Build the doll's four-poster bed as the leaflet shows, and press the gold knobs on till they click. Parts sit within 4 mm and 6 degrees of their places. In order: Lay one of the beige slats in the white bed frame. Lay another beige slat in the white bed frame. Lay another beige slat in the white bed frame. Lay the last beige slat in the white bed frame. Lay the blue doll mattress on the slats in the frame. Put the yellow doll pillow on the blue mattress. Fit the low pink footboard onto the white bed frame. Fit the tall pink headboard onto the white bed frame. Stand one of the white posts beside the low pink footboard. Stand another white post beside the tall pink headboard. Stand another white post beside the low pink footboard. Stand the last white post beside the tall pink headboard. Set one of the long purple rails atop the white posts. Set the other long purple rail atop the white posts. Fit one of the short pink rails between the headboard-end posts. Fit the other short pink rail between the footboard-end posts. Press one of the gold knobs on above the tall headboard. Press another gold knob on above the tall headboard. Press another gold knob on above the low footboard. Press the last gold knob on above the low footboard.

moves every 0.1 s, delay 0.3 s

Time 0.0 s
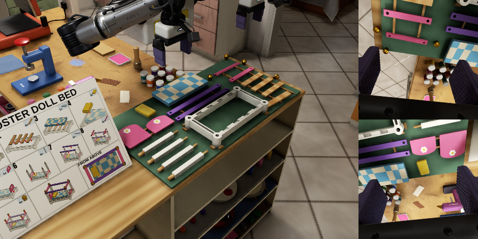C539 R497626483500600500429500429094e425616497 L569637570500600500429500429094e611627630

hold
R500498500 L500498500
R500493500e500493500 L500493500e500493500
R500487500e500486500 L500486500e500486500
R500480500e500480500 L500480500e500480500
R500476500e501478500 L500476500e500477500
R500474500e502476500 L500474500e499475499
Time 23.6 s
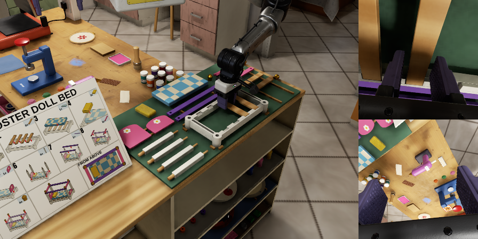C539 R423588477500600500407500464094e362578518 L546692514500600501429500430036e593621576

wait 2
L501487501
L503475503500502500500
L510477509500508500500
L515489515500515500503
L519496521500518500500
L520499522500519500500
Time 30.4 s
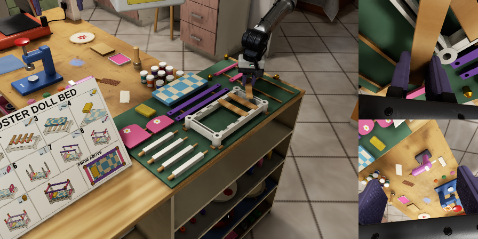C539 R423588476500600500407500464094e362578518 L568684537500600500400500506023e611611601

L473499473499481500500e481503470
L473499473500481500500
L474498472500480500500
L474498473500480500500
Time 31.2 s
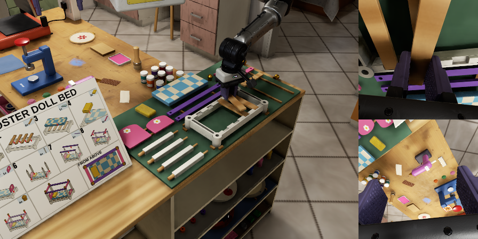C539 R423588476500600500407500464094e362578518 L546683514500600501413500451023e595616576

L492516492500493500500
L498513498
hold
L500500500
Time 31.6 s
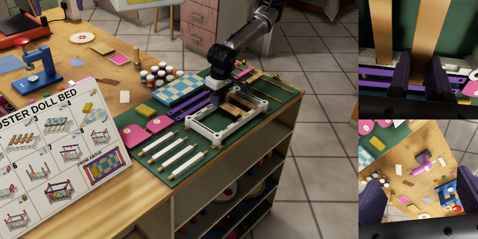C539 R423588476500600500407500464094e362578518 L536684505500600500428500431023e585619567

hold
hold
L500504500
L500508500
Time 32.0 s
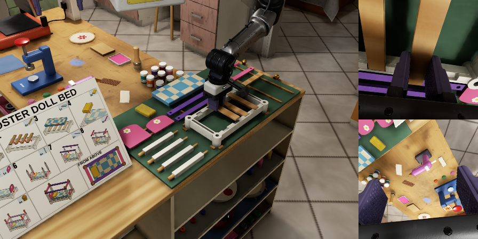C539 R423588477500600500407500464094e362578518 L536688504500600500429500429023e584620567

L500509500
L500508500
L500506499
L500505500
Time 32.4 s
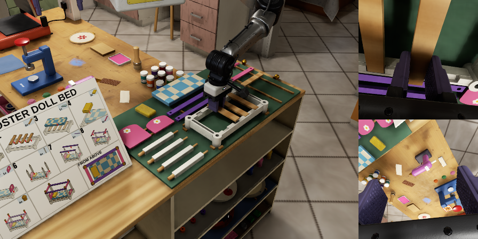C539 R423588476500600500407500464094e362578518 L536689504500600500429500429023e583621567

hold
hold
hold
L500500500500500500515
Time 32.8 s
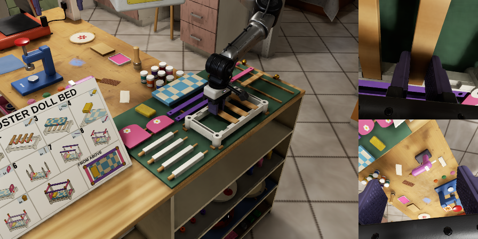C539 R423588476500600500407500464094e362578518 L536692504500600500429500429023e582623567

L500500500500500500513
hold
hold
hold
hold
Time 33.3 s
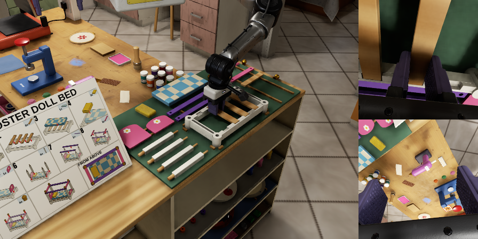C539 R423588477500600500407500464094e362578518 L536692504500600500429500429025e583623567

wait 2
R505509509500495500500e495498504 L501487501
R510520518500489500500e490497508 L503475504500502500500
R514529527500484500500e490498508 L510477512500509500500
R517533531500482500500e492505505 L516489522500515500503
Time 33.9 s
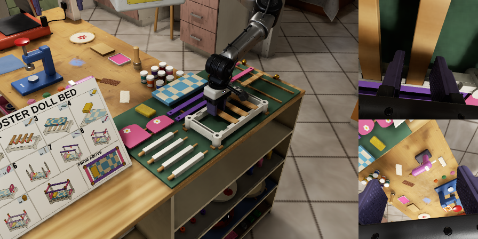C539 R423588477500600500407500464094e362578518 L536692504500600500429500429036e583623567

R518535534500481500500e495509502 L520496528500518500500
R519536534501480500500 L521499530500519500500
R518536533501480500500 L522499530501519500500
R518536533500481499500 L522499530501519500500
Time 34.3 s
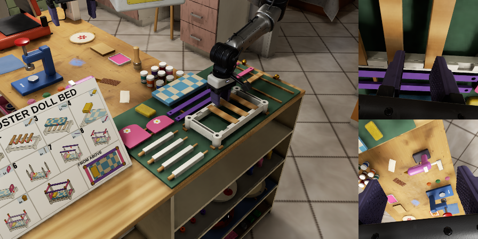C539 R429601488499600499418499443094e359578521 L540684510500600500419500441036e589618571

R518536533500481499500 L522499530500519500500
R518536533501480500500 L521500531500519500500e520490527
R518535533501480500500 L521500531501518500500e519490528
R518535533500481500500 L522499530501518500500
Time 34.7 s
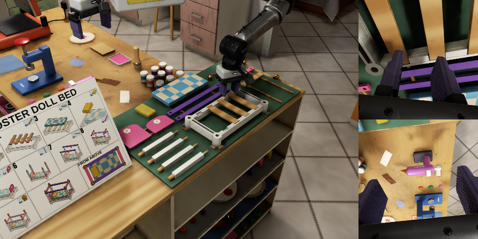C539 R437616502500600499437499422094e358583520 L549684523500600500406500465039e599616582

R518536534500481500500 L522500530500519500500
R519536534501480500500e520511486 L522499530500519500500
R519536533501480500500 L522499530500519500500
R518535532500481500500 L522499530501519500500
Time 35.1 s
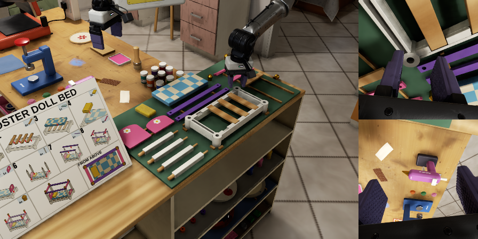C539 R444631516500600499462499408094e362588517 L558683536500600500400500492039e607612594

R518535533500481499500 L521500531501518500500
R518534532500481499500 L521500531500518500500
R515529527500484500500 L522500530500519500500
R511521519500488500500 L522499530500519500500
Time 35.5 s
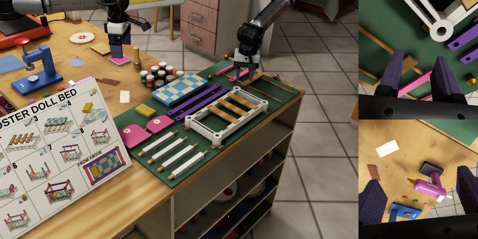C539 R452646530500600500489500401094e372594510 L567683549500600500402500520039e613610608

R506511510501494500500 L521499530500519500500
L521499530500519500500
L521500530500518500500
L520502528500517500500
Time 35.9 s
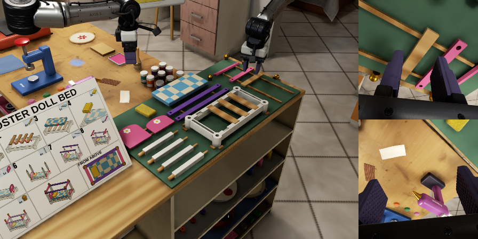C539 R458657540500600500510500401094e383602505 L577683561500600500411500546039e617607624

L514508519501514500500
L506513509501509500500
L501510501500504500500
L500504500e500498497
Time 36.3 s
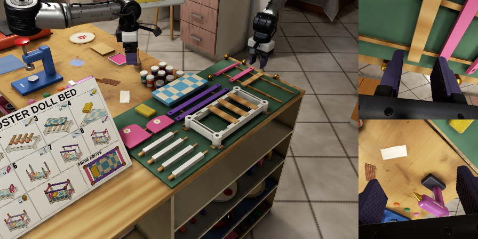C539 R458657541500600500511500401094e384603505 L585683574500600500426500567039e618605640

hold
hold
hold
hold
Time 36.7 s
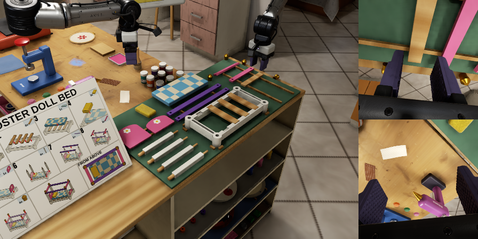C539 R458657540500600500511500401094e384603505 L586687575500600500430500571039e618605641

L500512500
L500523500
L500527500
L500523500
L500517500
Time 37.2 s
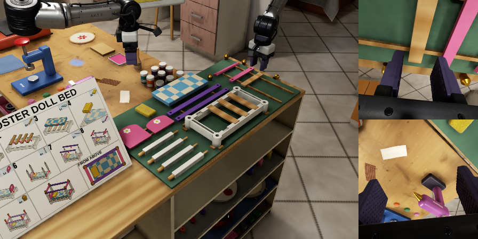C539 R458657540500600500511500401094e384603505 L586688574500600500429500571039e618605640

L500510500
L500505500
hold
hold
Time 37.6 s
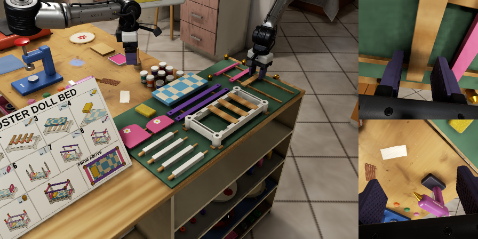C539 R458657540500600500511500401094e384603505 L586698574500600500429500571039e617609636

L500499500500500500461
hold
L500500500
hold
hold
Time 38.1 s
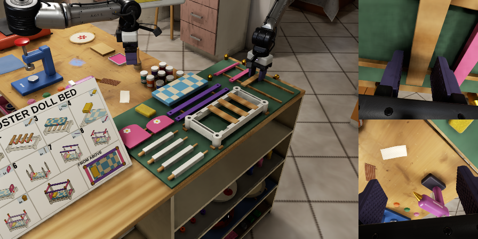C539 R458657540500600500511500401094e384603505 L586699574500600500429500571039e617609636

hold
hold
hold
hold
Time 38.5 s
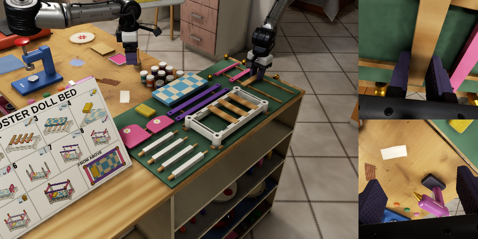C539 R458657540500600500511500401094e384603505 L586699574500600500429500571024e617609636

hold
L499485499
L498471497500499500500
L493468490500494500500
L487474482500487500500
L479484472500483500500e500498470
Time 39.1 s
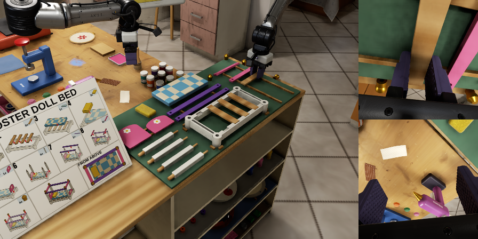C539 R458657540500600500511500401094e384603505 L585695574500600500429500571023e617609637

L476492467500481500500
L474497465500481500500
R500500500 L473498465500481500500
L473499465500481500500
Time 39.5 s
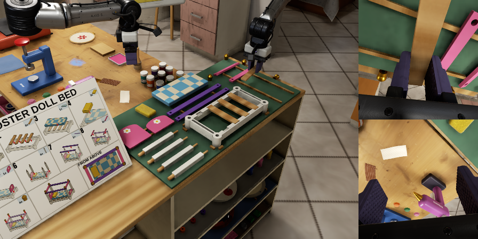C539 R458657540500600500511500401094e384603505 L579686566500600500417500556023e618606632

L473498464499480500500
L473498464499480500500
L473498464500481500500e484505458
L473499464500481500500e482503458
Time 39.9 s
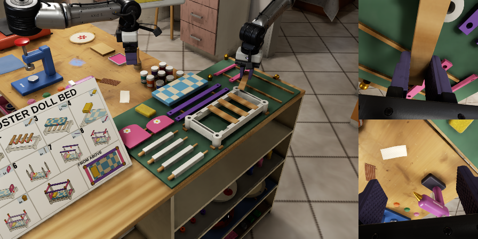C539 R458657540500600500511500401094e384603505 L568685551500600500405500531023e615609614

L473498464500481500500e481506462
L473498464500480500500e479508464
L473499465499480500500e477508465
L473499464499481500500e476505466
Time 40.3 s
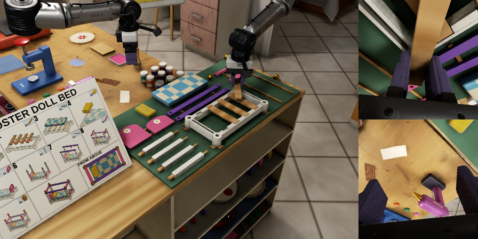C539 R458657540500600500511500401094e384603505 L557684536500600500400500503023e608612596

L473498465500481500500
L473497464500481501500
L473498464499481500500
L473499465499481500500
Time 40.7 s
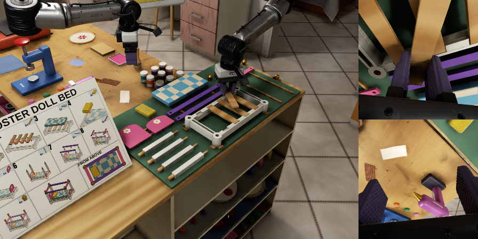C539 R458657540500600500511500401094e384603505 L546684521500600501403500474023e599615581

L473498465499481500500
L474499465500480500500
L476500467500481500500e466501475
L483509477499487500500
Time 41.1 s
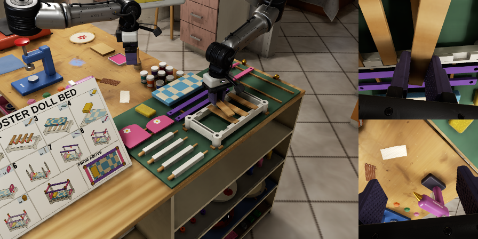C539 R458657540500600500511500401094e384603505 L534683506500600500414500448023e586618568

L492516488499494500500
L498514498
L500505500
hold
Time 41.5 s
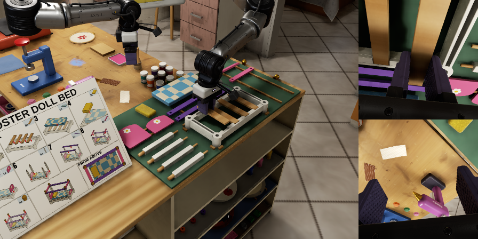C539 R458657540500600500511500401094e384603505 L525685494500600500428500430023e573619559

hold
L500504500500499499500
L501509500
L500510500
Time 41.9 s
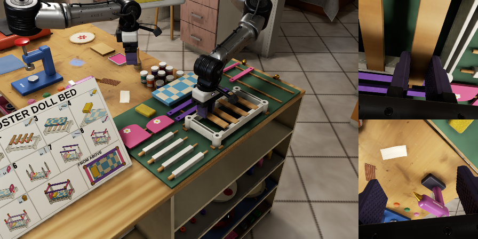C539 R458657540500600500511500401094e384603505 L525687494499600500429500430023e571621558

L500508500
L500506500
L500505500
hold
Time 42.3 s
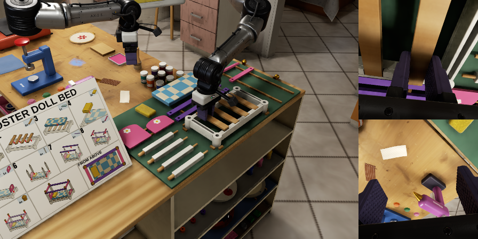C539 R458657540500600500511500401094e384603505 L525690494500600500429500429023e571623558

hold
hold
L500500500500500500514
L500500500500500500513
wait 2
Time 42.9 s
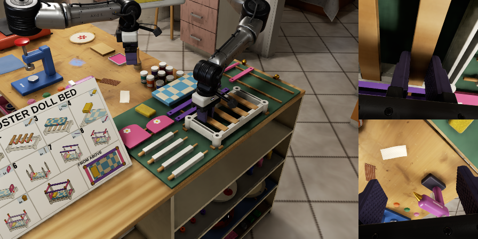C539 R458657540500600500511500401094e384603505 L525692494500600500429500429023e570624558

hold
hold
hold
hold
